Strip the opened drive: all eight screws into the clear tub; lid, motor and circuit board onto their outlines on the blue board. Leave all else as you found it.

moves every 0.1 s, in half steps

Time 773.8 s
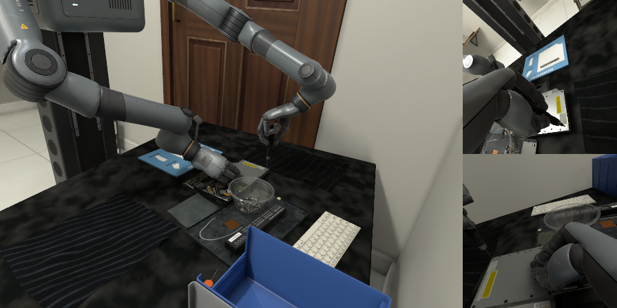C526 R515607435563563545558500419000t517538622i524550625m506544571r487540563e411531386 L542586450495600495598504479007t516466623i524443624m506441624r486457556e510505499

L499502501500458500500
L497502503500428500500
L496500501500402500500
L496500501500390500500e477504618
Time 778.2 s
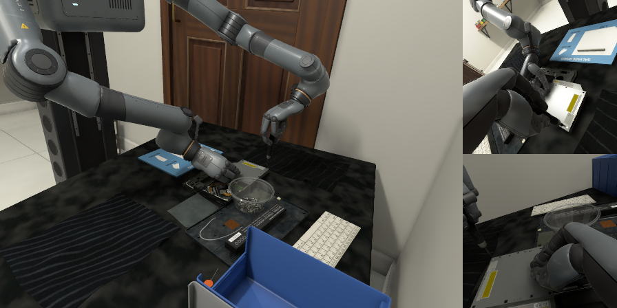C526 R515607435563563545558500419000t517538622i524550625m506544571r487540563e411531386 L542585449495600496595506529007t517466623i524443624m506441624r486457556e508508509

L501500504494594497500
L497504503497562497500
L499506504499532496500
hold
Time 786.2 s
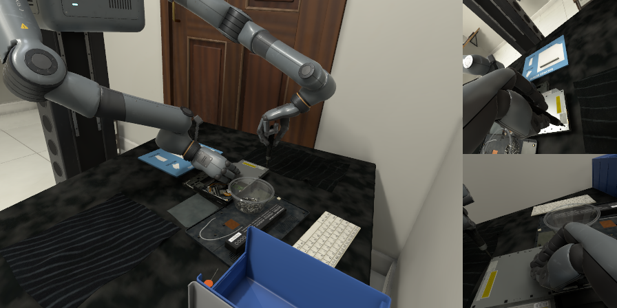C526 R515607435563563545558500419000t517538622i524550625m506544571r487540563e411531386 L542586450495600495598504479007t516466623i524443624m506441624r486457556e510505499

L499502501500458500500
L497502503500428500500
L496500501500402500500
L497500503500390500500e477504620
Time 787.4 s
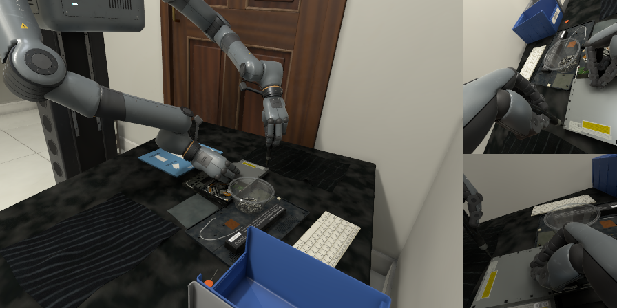C526 R515607435563563545558500419000t517538622i524550625m506544571r487540563e411531387 L541585448506600499475503597007t516466623i524443624m506441624r486457556e492510546

L504500499499418496500
Ri500503500 L503500500500410497500
L500500497500398497500
L500502494501390496500
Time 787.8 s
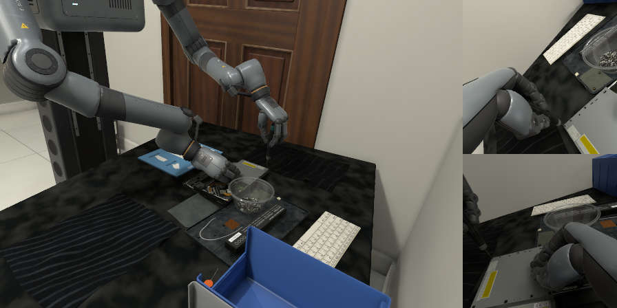C526 R515607435563563545558500419000t517538622i524550625m506544571r487540563e411531387 L541585448506600502419503558007t516466623i524443624m506441624r486457556e473530540

L501502493503388497500
L501500493501386499500
L501502496503388497500e481534377
L501502499503388497500e507512384
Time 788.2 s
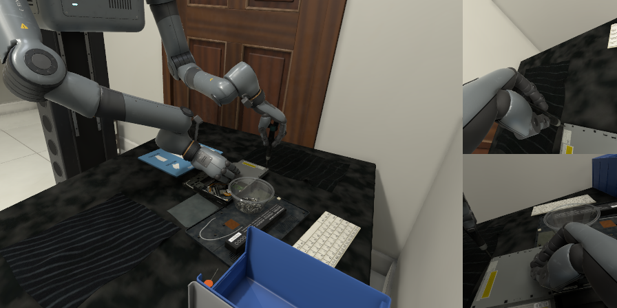C526 R514607435563563545558500419000t517538622i524550625m506544571r487540563e411531386 L541584447502600506402504478007t516466623i524443624m506441624r486457556e462542515

L501502499503388500500e537492396
L504498499503400500500e546482410
Ri500502500 L506492500503426500500
L504488501503474500500
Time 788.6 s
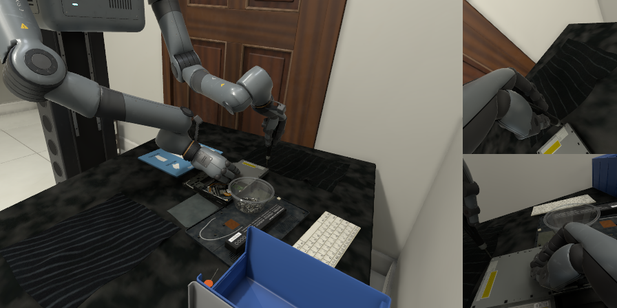C526 R514607435563563545558500419000t517538622i524550625m506544571r487540563e411531386 L542584447498600507434504425007t516466623i524443624m506441624r486457556e469540496

L501492501503544503500
L503498503501594507500
L501500501501612507500
L501500499499614507500
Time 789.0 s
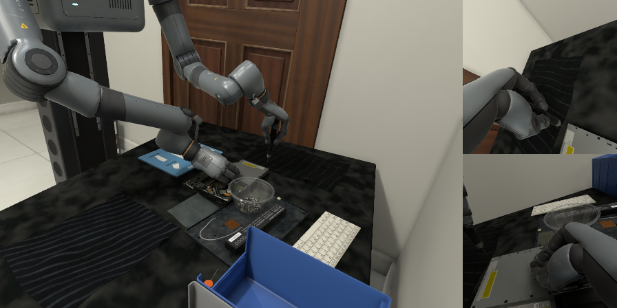C526 R514607435563563545558500419000t517538622i524550625m506544571r487540563e411531386 L542583448500600509402501481007t516466623i524443624m506441624r486457556e468541511

L501500496497616509500
L499498496496616507500e526458610
L499498499493614504500
L500498503493612504500
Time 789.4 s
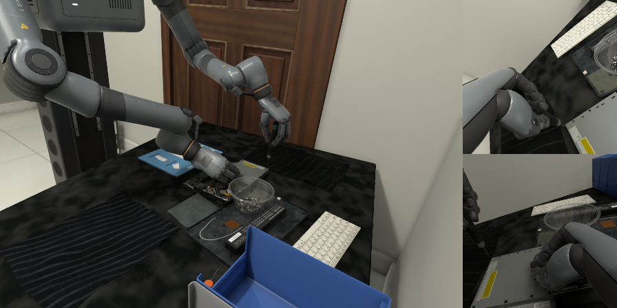C526 R515607435563563545558500419000t517538622i524550625m506544571r487540563e411531386 L542584447502600507422498562007t516466623i524443624m506441624r486457556e474532534

L504496507493602504500
L506496506493596504500
L501496499493592504500
L497496492494592506500
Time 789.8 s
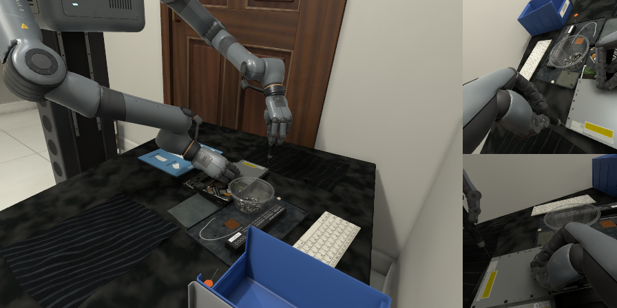C526 R515607435563563545558500419000t517538622i524550625m506544571r487540563e411531386 L542584448503600502482499598007t516466623i524443624m506441624r486457556e489515544

L499496493494592506500t506465483
L497498497494592506500
L499498501492600506500
L503500506492606506500
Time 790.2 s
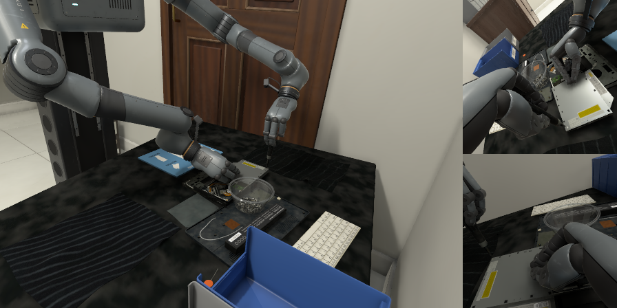C526 R514607435563563545558500419000t517538622i524550625m506544571r487540563e411531386 L542584448499600497551503586007t516466623i524443624m506441624r486457556e500509533

L506498506493612504500
L503498503493614504500
L501498501493614501500e534478379
L501498501494614500500
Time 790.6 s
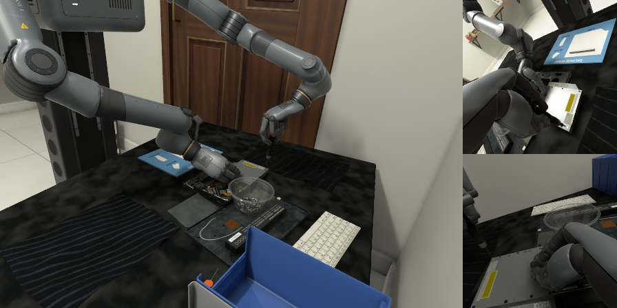C526 R515607435563563545558500419000t517538622i524550625m506544571r487540563e411531387 L542585449495600495598506518007t516466623i524443624m506441624r486457556e508508509

L503500503497592497500
L499504501497560497500
L499504504497532497500
L500504503
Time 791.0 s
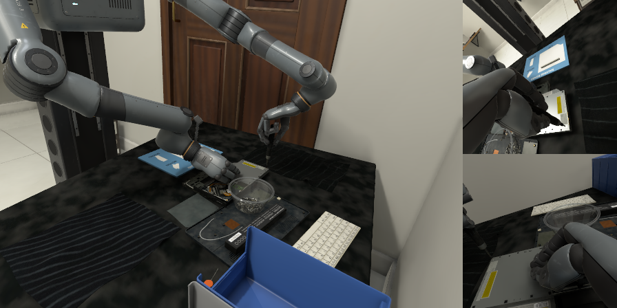C526 R515607435563563545558500419000t517538622i524550625m506544571r487540563e411531387 L542585450494600495598504478007t516466623i524443624m506441624r486457556e509506499

L501504501
hold
L500500497
Ri500503500
